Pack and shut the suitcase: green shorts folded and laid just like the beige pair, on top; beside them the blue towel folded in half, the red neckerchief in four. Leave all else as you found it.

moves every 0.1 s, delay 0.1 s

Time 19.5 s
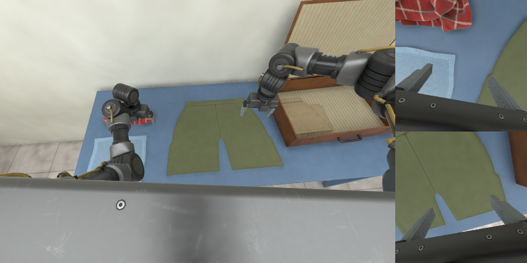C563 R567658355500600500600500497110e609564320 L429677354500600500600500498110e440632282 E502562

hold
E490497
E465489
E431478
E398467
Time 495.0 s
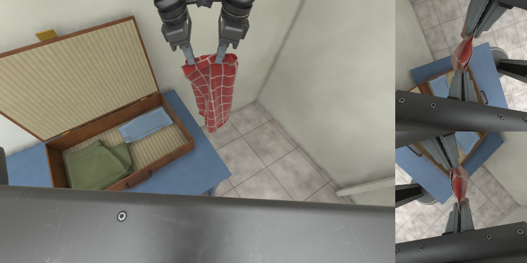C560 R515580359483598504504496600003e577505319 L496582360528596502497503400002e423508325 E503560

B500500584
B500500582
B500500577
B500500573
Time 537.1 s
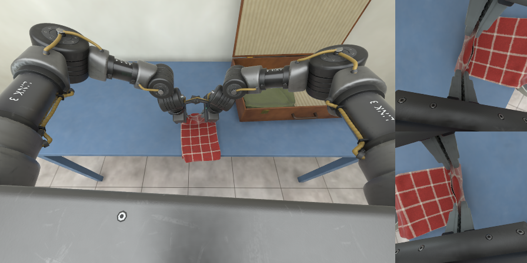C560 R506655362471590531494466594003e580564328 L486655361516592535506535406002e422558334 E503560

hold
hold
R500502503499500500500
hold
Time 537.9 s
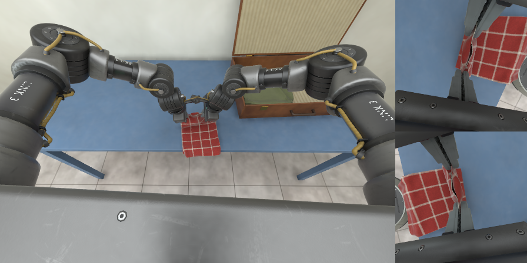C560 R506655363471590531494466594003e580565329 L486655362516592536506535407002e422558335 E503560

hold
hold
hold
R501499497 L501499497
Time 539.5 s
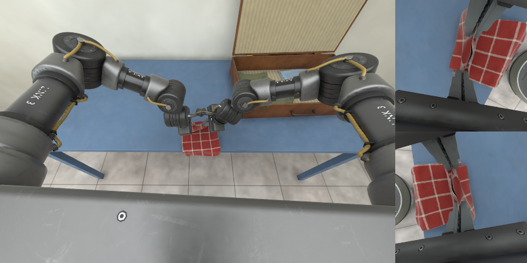C560 R510659351467587536488459590003e590569325 L490659348512590543512541410002e431564334 E503560

R502507489504499500500 L503507488504498501500
R502507490504499500500e503507497 L502507489504499500500
R501508490504499500500e504507497 L501508488503499500500
R501509490504499501500e505509496 L500509489503499501500
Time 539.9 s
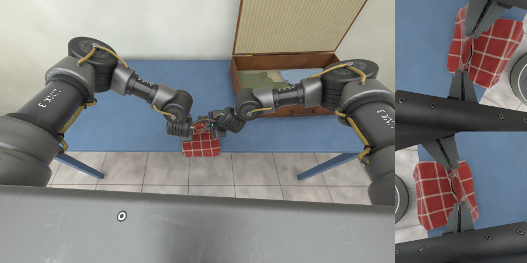C560 R511661347466585539486454588003e591572323 L491662344511587547514546412002e436567333 E503560

R501510489504499501500e505512495 L501510489504499501500
R501510490504499501500 L502510490504499501500
R501510490503499501500 L502510489504499500500
R501510491503499501500 L501511490504499500500
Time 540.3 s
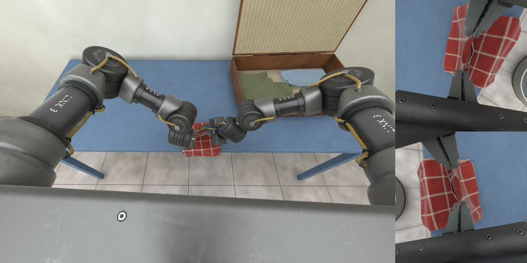C560 R511666343465583543486449585003e593577321 L492666339509585552514550415002e442572332 E503560

R501511490504498500500 L500511490504499501500
R501511491504499500500 L500511491503499501500
R501511491503499501500 L501511490503499501500
R501511491503499501500 L501511491503499501500
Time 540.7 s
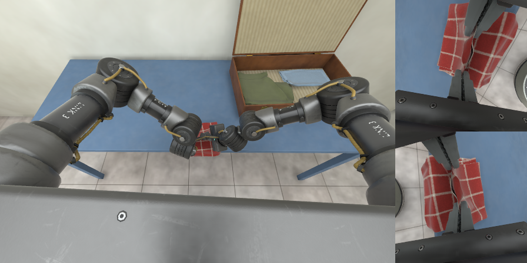C560 R512670339463581547485445582003e595582319 L492670335508583556515554418002e446579329 E503560

R501511492503499501500 L502511491503499500500
R501510492 L501510492503499500500
R500508494502500500500e504513492 L501509494e511510494
R500507495502500500500e505514491 L500507495
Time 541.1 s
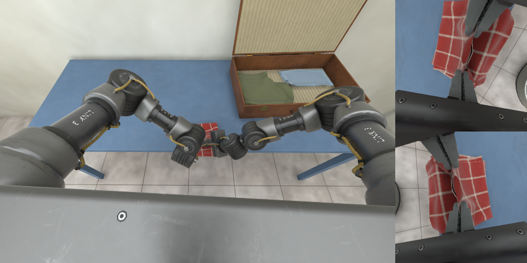C560 R512674336462579549484443581003e596586317 L493674332507581559516557420002e450584327 E503560

R500505497502500500500e505512492 L500505497501500501500
hold
R500501499
hold
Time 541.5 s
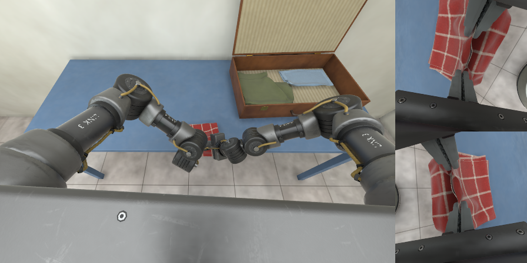C560 R512676335462578550484441579003e597591314 L493676331506580560515559421002e452586326 E503560

hold
R500501499 L500501499501499500500
R500502498501499501500 L500502498
R500503497 L500504496501499500500
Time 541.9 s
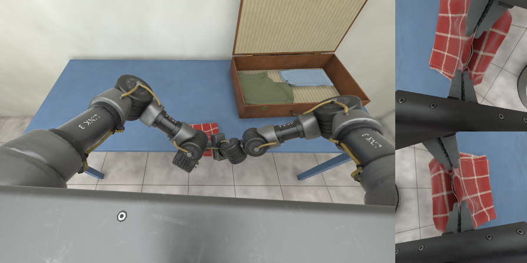C560 R513677334462578550484441579003e598591314 L493677330505579561516559421002e453586325 E503560

R500504497502498500500 L500505495502499500500
R500505496502498500500e502507495 L500506494502498500500
R500506495502498501500e504512491 L500506494502498500500
R501506494502499501500e506513490 L501507493502498500500e517506492
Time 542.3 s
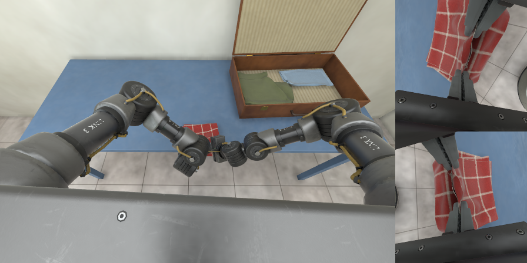C560 R513679332460576551483439577003e599594311 L493679328504578562518561423002e456591323 E503560

R501506494503498501500e505513489 L501507493503498501500e528501492
R500506493503498501500e504513489 L501506492503499501500e536494491
R500506494503499501500e504514488 L500505493503499501500e539491490
R500505494503499501500e504514488 L500504494503498501500e537493488
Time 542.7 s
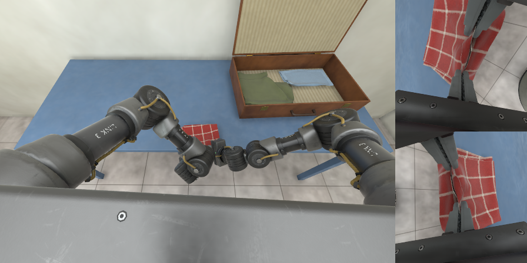C560 R513681330458574553482436575003e600598308 L493682325503576565518564425002e464590320 E503560

R501504495503499500500e504512489 L500504495503498501500e531496488
R501503496503499500500 L501503496e520499490
R500502497 L500502498e510500494
hold
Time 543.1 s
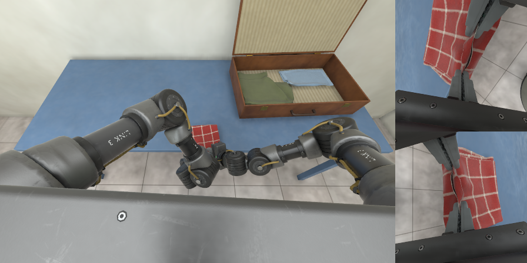C560 R513683328457572555481433572003e602603304 L493683324501573568519566428002e477588316 E503560

R499500500 L500501500
L500500500500500500500
L500500500
hold
hold
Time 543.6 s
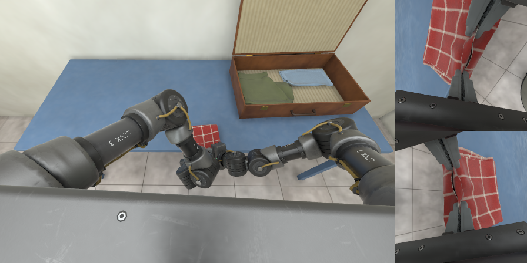C560 R513683328457572555481433572003e602603304 L494683324501574568519566428002e477588316 E503560

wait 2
L500500499501501500500
R500500500500501500510 L500500499501502500510
R500500500500501500505 L500500499500504500505e494501502
R500500499500501501507 L500499500499505500507e490499505
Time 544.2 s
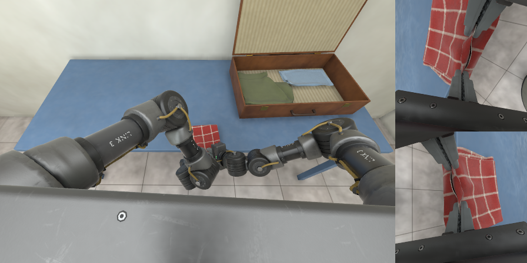C560 R513683328458572555482433572007e601603304 L494683323503573568517567428008e477589316 E503560

L499500500499506500500e487499507
R500500498500501500507 L499500500499506500510e486499508
R500500498500502500500 L500500499499507500500
R500500497501502500516 L500500499499507500516e486497508
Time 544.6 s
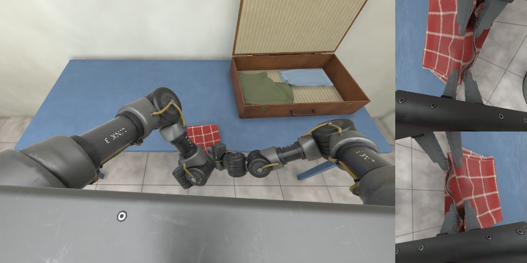C560 R513683328458571556483433573015e602603303 L493683323507574567512566426015e473588318 E503560

R500499496501503500500 L500500498499507500500
R501499494501504500525e500511491 L498500497500506500525e488501505
R500499493501506500500e500516486 L499500496501505500500e489505502
R502500491501507500527e498517485 L499501495501504500526e489508500
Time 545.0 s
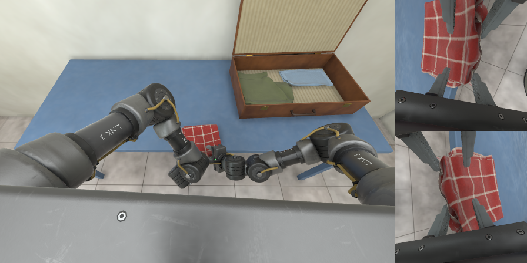C560 R513683325461571559488432573054e601608300 L493683322514574566504566425053e467588320 E503560

R502501493502507500500e494514489 L499502496502503500500e492507499
R502504496503505500517e492512492 L498505498502502500517e493508498
R501508498503504500500e492513491 L498508501502501500500e495507498
R501510499502504500506e494514489 L499510502502501500506e498505499
